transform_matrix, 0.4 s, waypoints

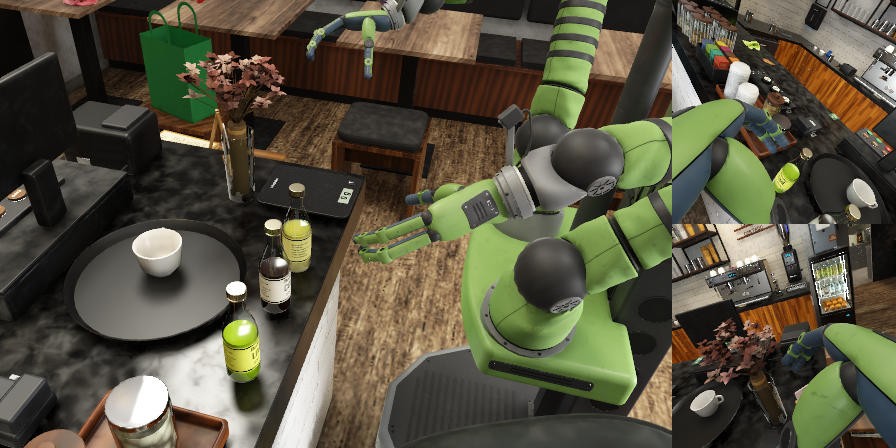R 528 -154 301, 22 74 -64, 98 -18 13, 118, tips 15 -28 141, 23 110 144, 6 110 144. L 320 389 318, 73 -36 -58, -40 -91 6, 102, tips 15 18 143, 23 -100 144, 6 -100 144. Camera 259 990 772, 17 -77 -61, -97 -25 4
right matrix: 0.021 0.975 0.220 0.528 0.653 -0.179 0.736 -0.154 0.757 0.128 -0.641 0.301; gripper: 0.118; thumb: 0.015 -0.028 0.141; index: 0.023 0.110 0.144; middle: 0.006 0.110 0.144
left matrix: 0.556 -0.403 0.727 0.320 -0.192 -0.913 -0.360 0.389 0.809 0.061 -0.585 0.318; gripper: 0.102; thumb: 0.015 0.018 0.143; index: 0.023 -0.100 0.144; middle: 0.006 -0.100 0.144

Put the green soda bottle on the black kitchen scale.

right matrix: 0.021 0.975 0.219 0.528 0.654 -0.179 0.735 -0.153 0.756 0.128 -0.641 0.301
left matrix: 0.401 -0.505 0.765 0.388 -0.377 -0.852 -0.365 0.449 0.835 -0.142 -0.531 0.274; gripper: 0.077; thumb: 0.015 0.009 0.143; index: 0.023 -0.081 0.144; middle: 0.006 -0.081 0.144
